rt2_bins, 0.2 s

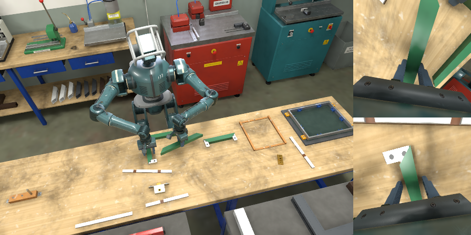R 489 -111 919, 0 1 -100, -2 -100 -1, 52. L 512 96 981, -1 0 -100, -97 -25 0, 30. Base. Camera 1459 -77 2250, -67 11 -73, 22 97 -5

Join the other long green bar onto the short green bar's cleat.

0 128 128 125 128 128 128 135 128 128 128 128 128 128 254 128 128 128
